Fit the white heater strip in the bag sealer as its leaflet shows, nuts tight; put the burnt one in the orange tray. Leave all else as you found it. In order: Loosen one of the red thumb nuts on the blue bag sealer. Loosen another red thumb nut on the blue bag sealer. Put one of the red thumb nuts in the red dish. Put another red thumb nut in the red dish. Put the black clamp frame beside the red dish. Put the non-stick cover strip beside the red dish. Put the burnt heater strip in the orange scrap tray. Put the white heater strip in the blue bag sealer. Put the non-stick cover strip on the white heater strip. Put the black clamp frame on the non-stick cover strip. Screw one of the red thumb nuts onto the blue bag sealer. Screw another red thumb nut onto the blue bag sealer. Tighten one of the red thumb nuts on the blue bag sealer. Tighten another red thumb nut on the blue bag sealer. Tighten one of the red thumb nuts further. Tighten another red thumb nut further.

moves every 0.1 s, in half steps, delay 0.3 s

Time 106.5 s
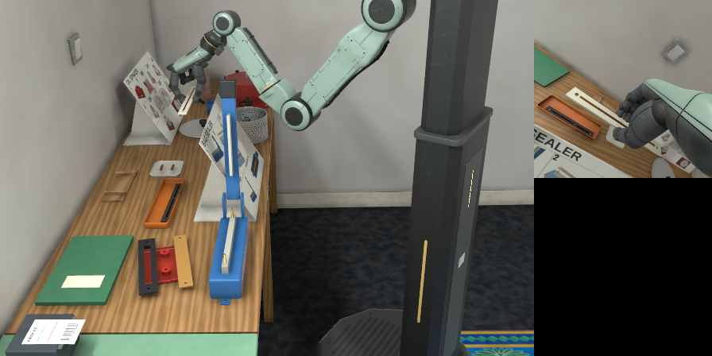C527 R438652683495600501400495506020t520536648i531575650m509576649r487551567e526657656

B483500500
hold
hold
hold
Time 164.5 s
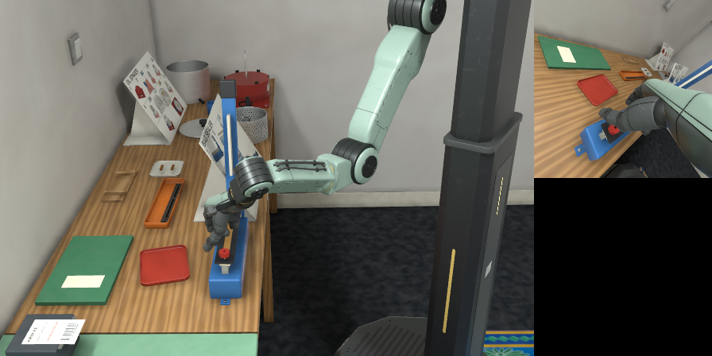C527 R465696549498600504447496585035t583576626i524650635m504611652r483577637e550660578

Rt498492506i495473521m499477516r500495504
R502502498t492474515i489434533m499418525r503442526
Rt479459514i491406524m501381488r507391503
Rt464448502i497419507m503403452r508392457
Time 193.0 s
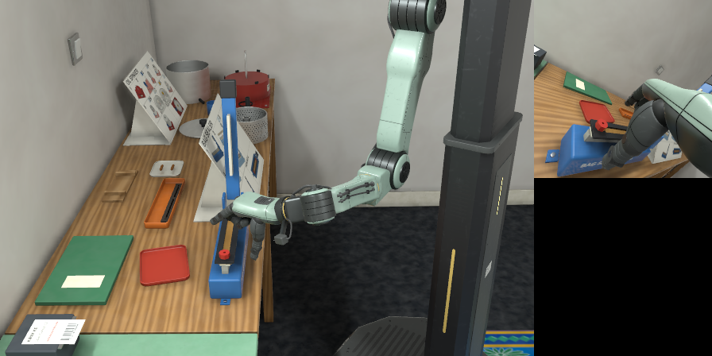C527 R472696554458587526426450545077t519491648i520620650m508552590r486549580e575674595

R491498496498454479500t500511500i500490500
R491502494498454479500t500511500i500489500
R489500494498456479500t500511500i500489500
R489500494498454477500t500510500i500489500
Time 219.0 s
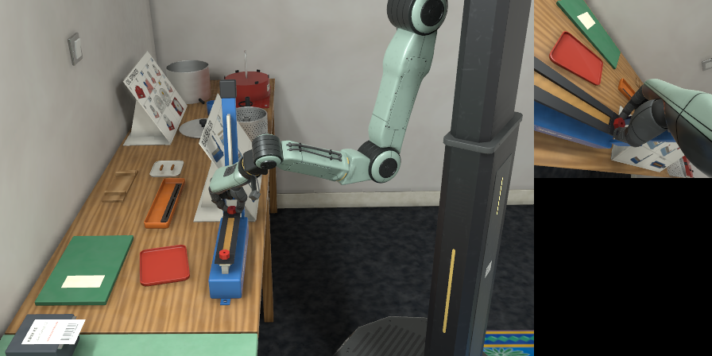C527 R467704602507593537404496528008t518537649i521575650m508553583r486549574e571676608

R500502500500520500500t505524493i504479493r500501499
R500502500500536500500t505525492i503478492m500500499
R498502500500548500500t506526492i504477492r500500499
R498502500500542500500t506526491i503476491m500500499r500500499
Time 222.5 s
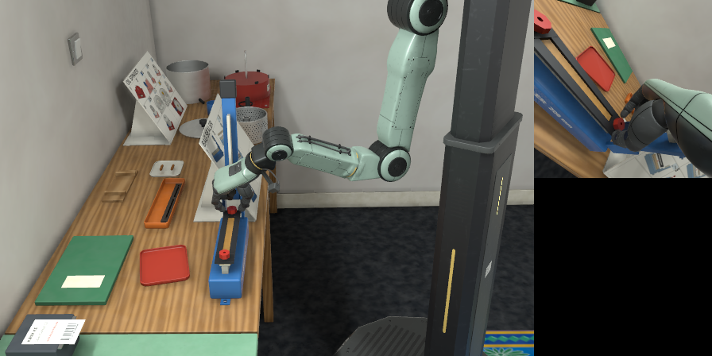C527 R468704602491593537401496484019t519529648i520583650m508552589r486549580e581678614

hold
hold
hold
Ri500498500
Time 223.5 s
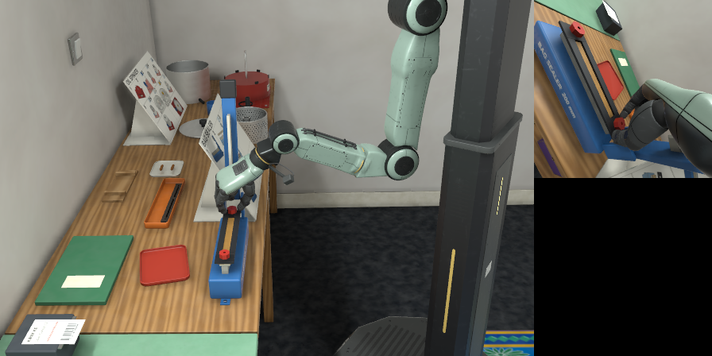C527 R468704603483593533406495466012t519533649i520577650m508552589r486549580e585678616

Rm500500498r500500497
Rt501510498i501490498m500500497
R502502498502512500500r500500498
R500502498500526500500
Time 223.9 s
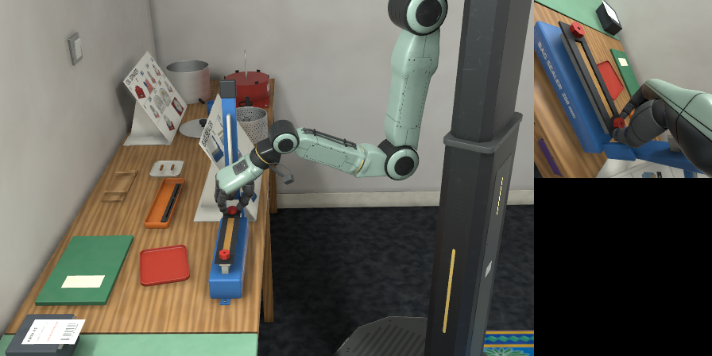C527 R468704603483593533406496466011t519534649i521576650m508552589r486549579e585678616

R498504498500542500500i502488497m500500498r500500499
R498502498500556500500t502510498r500500499
R498502498502550500500t504511497i502487496r500500498
R500502498502538500500t505513497m500500499
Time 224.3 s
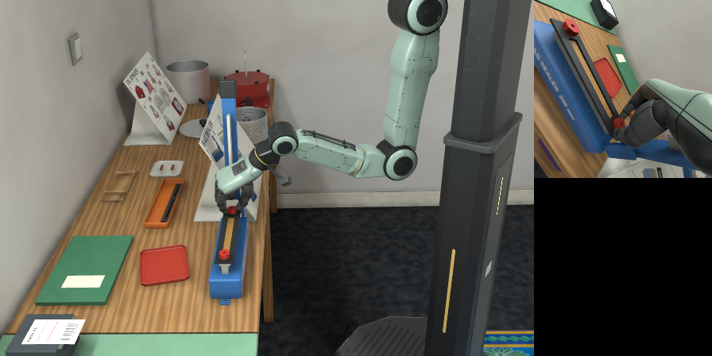C527 R468704603487593535403496475009t518536649i521575651m508552586r486549577e584678615

R502502498500522500500t505515496i501487496m500500499
Rt506515496i502486496r500501499
Rt506516496i502485496m500500499
Rt506517496i502484495m500500498
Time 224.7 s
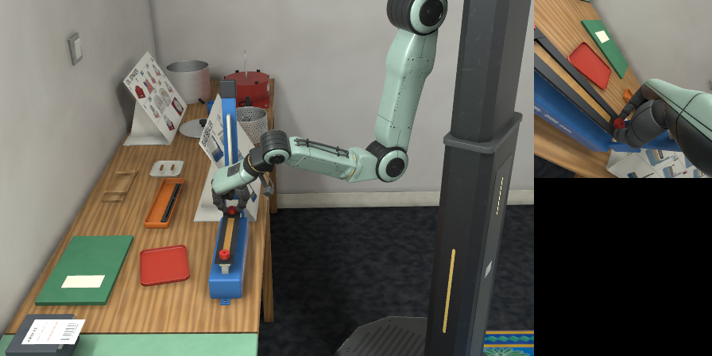C527 R467704602499593538401495510009t517535649i522574650m508553585r486549575e576677611

Rt506518495i503482494r500500499
R502502498500510498500
R502502500500522498500t506520494i503481493m500500499
R500502498500538500500t506521494i502479493r500500499
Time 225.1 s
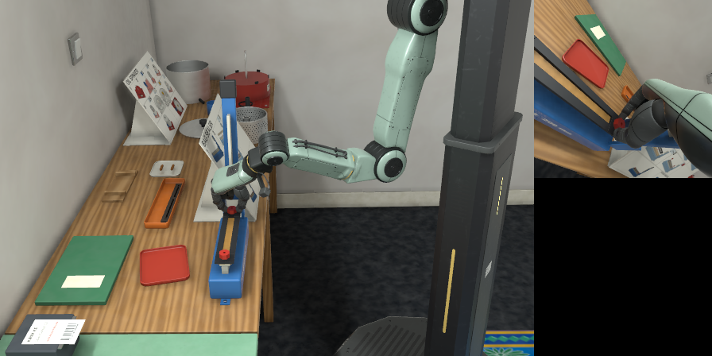C527 R467704602501593537401495513008t517536649i521574651m508553583r486550574e575677611

R498502498500550500500
R500502500500546498500t507523493i503478492m500500499
R502502500500532498500t509524493i504477492r500501499
R502500498502518500500t509525492i504476491m500500499
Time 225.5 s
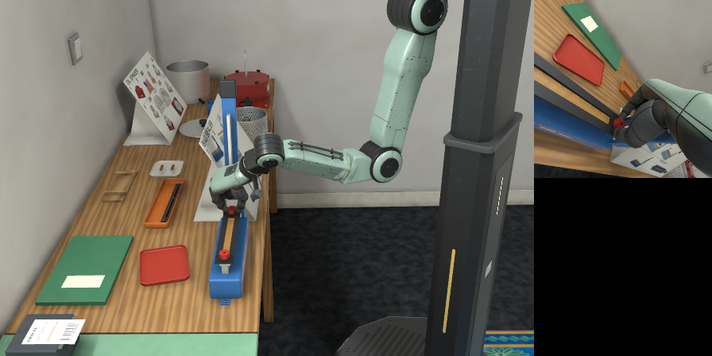C527 R467704603507593536404496529008t517536649i521574650m508553582r486549573e571676608

hold
R504502499500502498500t509527491i504475490m500500499r500500499
Rt509528491i505474490
Rt507523493i504478492m500500499
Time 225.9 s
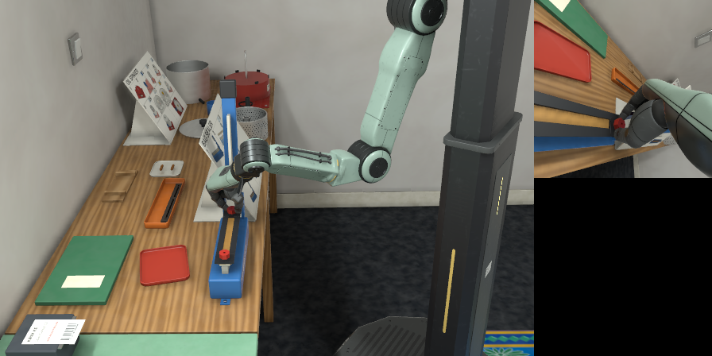C527 R467704603516593534414496552008t516536649i521574650m508553581r486550572e564673604

Rt503509498i501492498
R503502496t499500500i499500500m500500501r500500501
Rt499499500i498501500m500500501
R502502498t500499500
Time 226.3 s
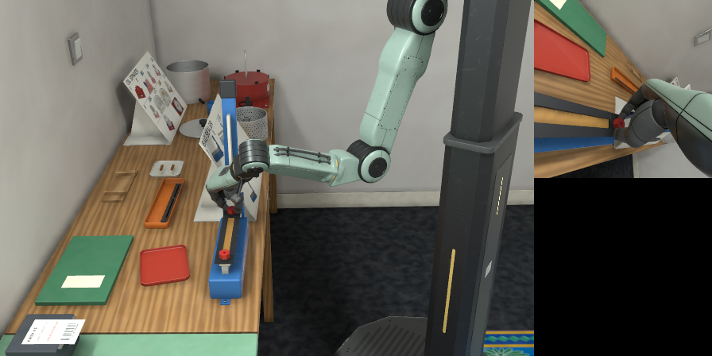C527 R467704603517593534415496552008t518536649i523574651m508553580r486550571e563673604

Rt500499500i499500500
Rt501497499i500501499
Rt501494500i499506499m500500502r500499502
Rt502494500i499508499m500499504r500499505
Rt502497500m500500506r500499506
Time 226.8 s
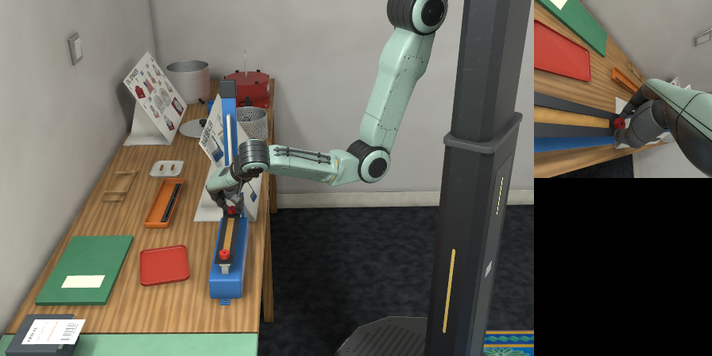C527 R467704602517593534415496552011t517535649i520577651m508553581r486550572e563673604

Ri500502500m499500506r500499505
Ri500499500m499500503r500499503
R502500498500498502500m500500503
R502498498500488502500m500500502r500500501
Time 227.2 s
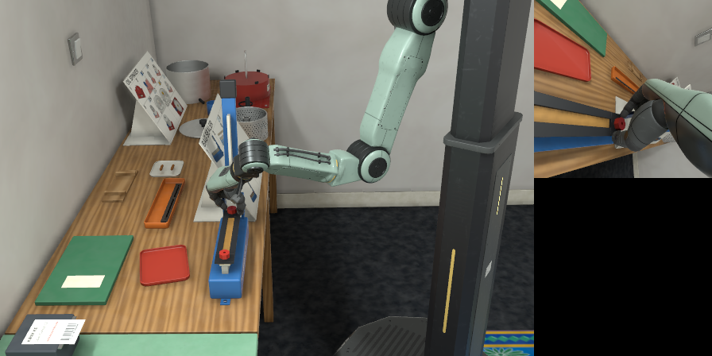C527 R467704603517593534415496552020t518529649i520584650m508552585r487549576e563673604

R504498499500474500500
R506500499500456500500
R507500497500440500500
R508500500500434500500
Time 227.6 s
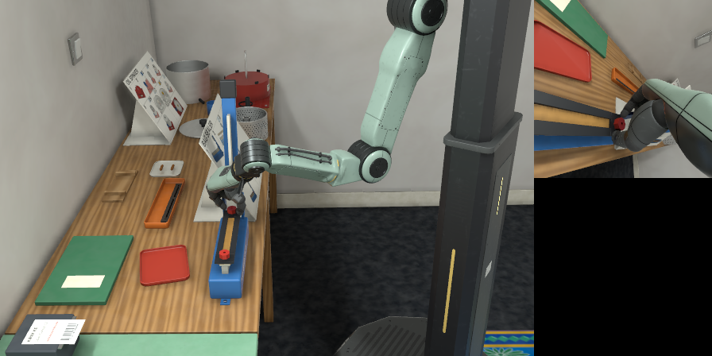C527 R467704602515593534413496549019t519529648i520583650m508552589r487548579e564674605

R508500500500434502500
R508502500498434502500
R506502501498436502500
R506502501500448502500
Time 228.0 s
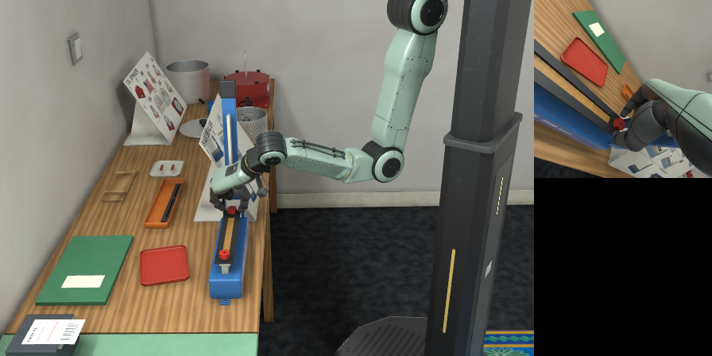C527 R468703602498593538400497504019t519529648i520583650m508552589r487548579e578677613

R504504501500462502500
R502504500500478502500
R502502500498492500500
hold
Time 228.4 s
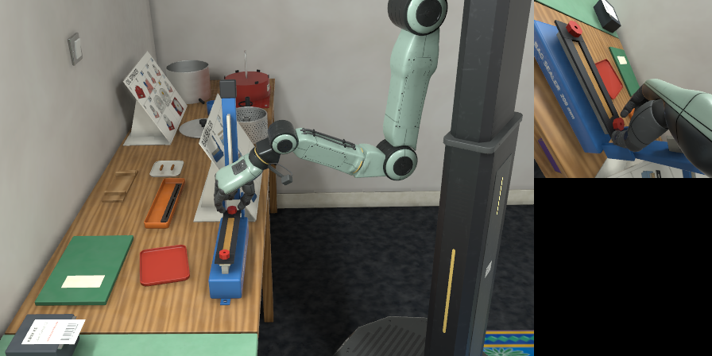C527 R468703603483593534407496465019t519529648i520583650m508552589r487548579e585678616

R502502498500500500500
hold
Rt500504500i500496500
Rt500507500i501493500
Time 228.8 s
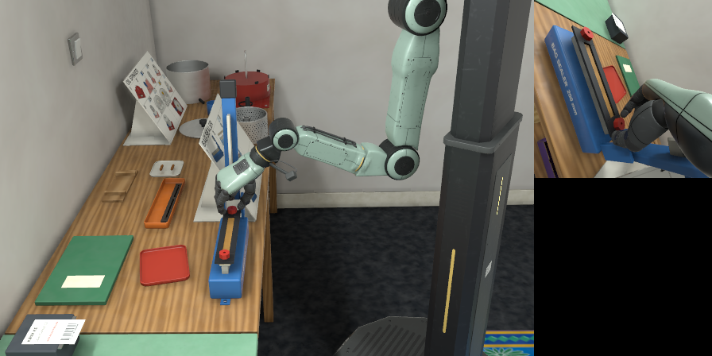C527 R468704603480593532411496455019t519529648i520583650m508552589r487548579e586678617

Rt500510500i501490500
Rt500505500i501492500
Rt501505498i501496498m500500499r500500499
Rt501504498m500500498r500500498
Rt501509498i501492498m500500497r500500497
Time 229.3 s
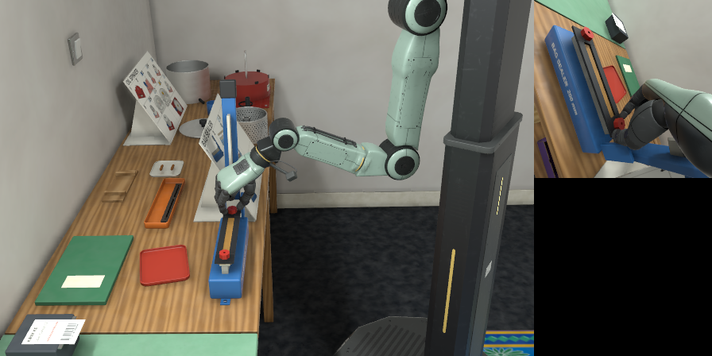C527 R468704603480593532411496455012t519533649i521577650m508552589r487548579e586678617

Rt501510499i501491499m500500497
R502502498500508500500t501511498i501490498m500500497r500501497
R500502498500518500500t501511498i501489497m500500496r500501497
R498502498500530500500t501511497i501487496m500500496r500500497
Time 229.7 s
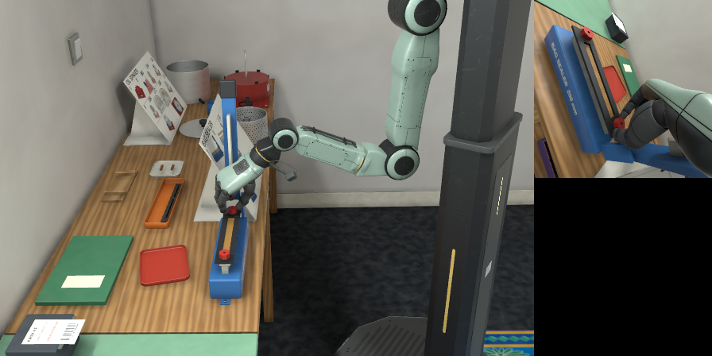C527 R468704603480593532411496455010t519535648i521576649m508552588r487548578e586678617

R498502498500544500500t502513497m500500496r500501497
R498502498502550500500t503514496i502487496m500500497r500501497
R498502498502550500500t505515496i502486496m500501497
R498502500500542500500t507517496r500500498
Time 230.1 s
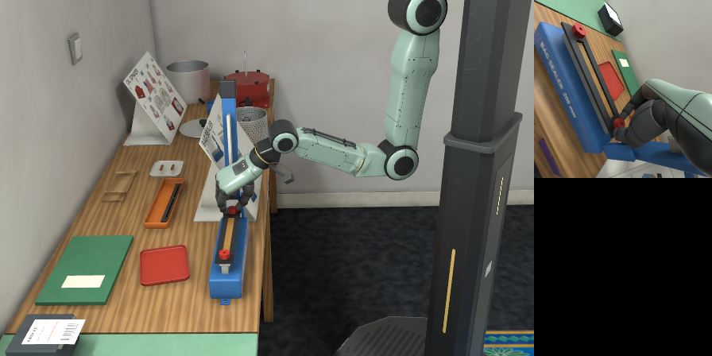C527 R468704603484593534406496468008t518536649i521575650m508552583r487549574e585678616

R500500500500530500500t509518495i502485496r500500499
R502500500502516500500t510520495
Rt510521494i502484495m500500501r500500501
R504500501500502498500t511522493
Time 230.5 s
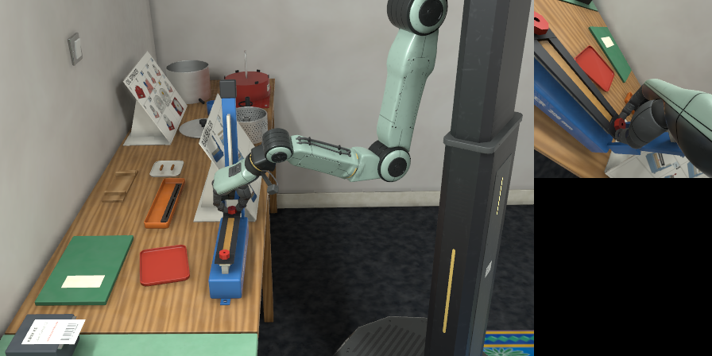C527 R467704602497593537400496502009t514536649i522574649m508553579r486550571e578677612

Rt511523493i501483494
Rt512524493i502482494
Rt510521494i501484495
Rt504509498i501493498
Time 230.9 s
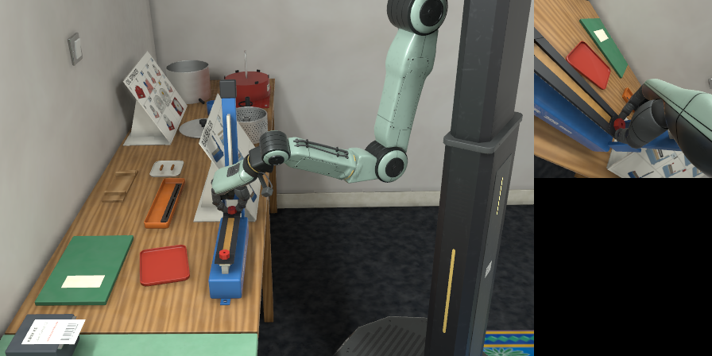C527 R467704602499593538401496509008t514536649i522573650m508553580r487550571e576677611

Rt500499500i501500500
Ri500501500
hold
R504502501t500499500i499500500
Rt501498500i500501500
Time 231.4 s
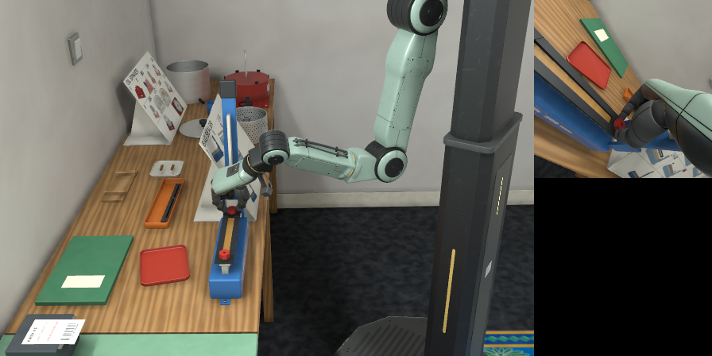C527 R467704602500593537400496509010t514535649i522574650m508553580r486550571e576677611

Rt502493500i499506500m500500502r500499502
Rt503495500i498508500r500499505
Rt504497500i498508500m500500503r500499506
Ri499502500m500500503r500499505
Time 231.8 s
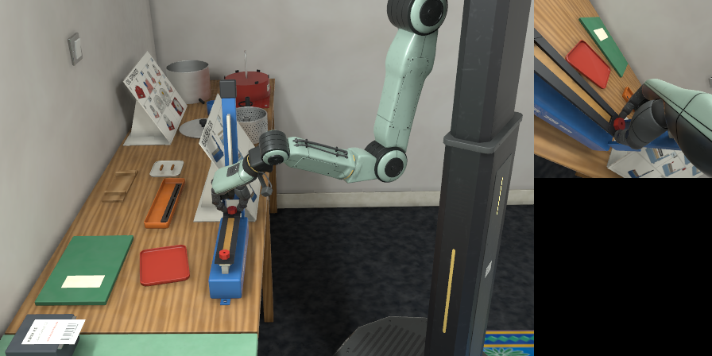C527 R467704602500593538401496510013t514533649i522577650m508553580r486550571e576677611

Rr500499503
Ri500498500m500500503r500500502
R500492498
R501482496t501501500m500500503r500500501
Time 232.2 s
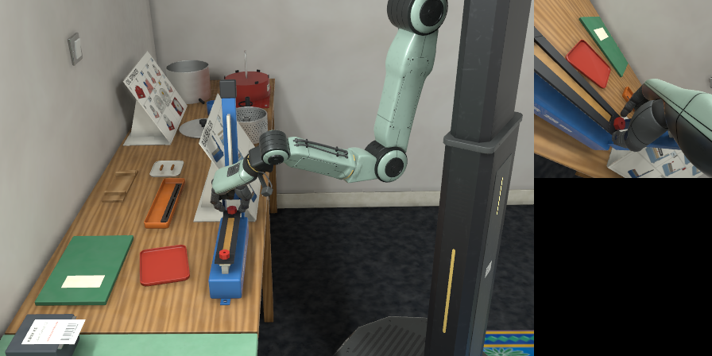C527 R468704603500593538401496510021t519529649i520584650m508553584r487548578e576677611

R501466482496492499500m500500503
R501452460493480497500
R502460435487468495500m500500502
R499482416483458493500
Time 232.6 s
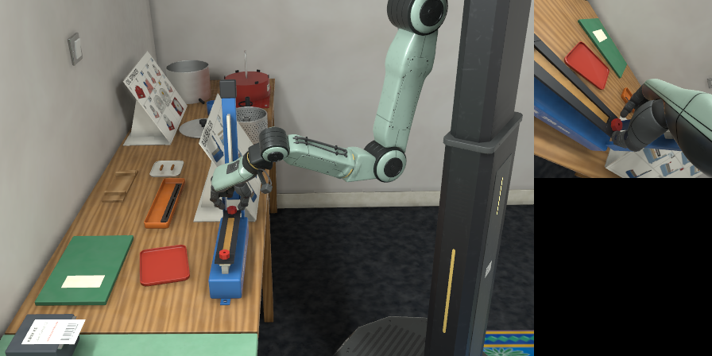C527 R467701602500593537400496509020t519529649i520583650m508553587r487548579e575677611

R499496408481452492500
R497502406479452494500
R497504406479452494500
R497502406479452492500
